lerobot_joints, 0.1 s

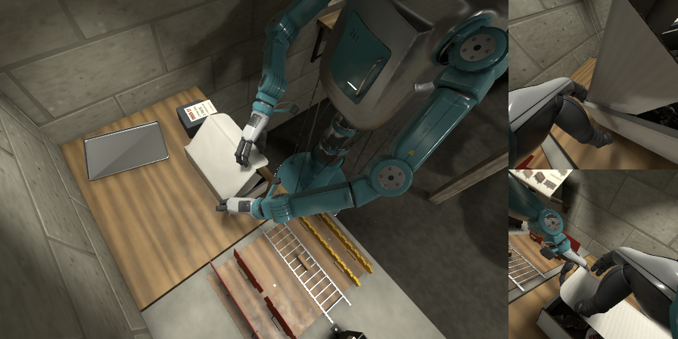R joints 45 7 -69 84 18 -46 49, 479 123 200, 8 35 -93, 85 47 25, 70, tips 15 4 124, 21 89 125, 4 89 125. L joints 43 28 -59 48 93 -23 -28, 568 214 57, 4 -30 -95, -94 30 -14, 71, tips 15 -4 124, 21 -90 125, 4 -89 125. Torso joints 444. Base. Camera 665 520 899, -22 -44 -87, -94 33 6
{"right_j1.pos": 45.4, "right_j2.pos": 7.3, "right_j3.pos": -68.7, "right_j4.pos": 84.2, "right_j5.pos": 18.1, "right_j6.pos": -46.3, "right_j7.pos": 49.0, "right_grip.pos": 73, "right_thumb_x.pos": 15.4, "right_thumb_y.pos": 4.0, "right_thumb_z.pos": 124.3, "right_index_x.pos": 21.4, "right_index_y.pos": 89.3, "right_index_z.pos": 125.3, "right_middle_x.pos": 4.2, "right_middle_y.pos": 89.4, "right_middle_z.pos": 125.3, "left_j1.pos": 42.5, "left_j2.pos": 28.0, "left_j3.pos": -59.0, "left_j4.pos": 47.6, "left_j5.pos": 93.4, "left_j6.pos": -22.9, "left_j7.pos": -27.8, "left_grip.pos": 74, "left_thumb_x.pos": 15.0, "left_thumb_y.pos": -3.7, "left_thumb_z.pos": 124.3, "left_index_x.pos": 20.8, "left_index_y.pos": -90.1, "left_index_z.pos": 125.5, "left_middle_x.pos": 3.7, "left_middle_y.pos": -89.5, "left_middle_z.pos": 124.9, "t1.pos": 443.8, "forward.pos": 0.0, "left.pos": 0.0, "turn_left.pos": 0.0}

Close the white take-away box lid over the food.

{"right_j1.pos": 44.5, "right_j2.pos": 6.2, "right_j3.pos": -69.6, "right_j4.pos": 79.6, "right_j5.pos": 17.1, "right_j6.pos": -42.0, "right_j7.pos": 48.8, "right_grip.pos": 73, "right_thumb_x.pos": 14.9, "right_thumb_y.pos": 3.5, "right_thumb_z.pos": 124.1, "right_index_x.pos": 21.4, "right_index_y.pos": 89.2, "right_index_z.pos": 125.3, "right_middle_x.pos": 4.2, "right_middle_y.pos": 89.7, "right_middle_z.pos": 125.3, "left_j1.pos": 42.6, "left_j2.pos": 27.8, "left_j3.pos": -58.9, "left_j4.pos": 47.3, "left_j5.pos": 93.6, "left_j6.pos": -23.0, "left_j7.pos": -28.1, "left_grip.pos": 74, "left_thumb_x.pos": 15.1, "left_thumb_y.pos": -3.8, "left_thumb_z.pos": 124.3, "left_index_x.pos": 21.0, "left_index_y.pos": -89.9, "left_index_z.pos": 125.7, "left_middle_x.pos": 3.7, "left_middle_y.pos": -89.5, "left_middle_z.pos": 124.8, "t1.pos": 443.9, "forward.pos": 0.0, "left.pos": 0.0, "turn_left.pos": 0.0}
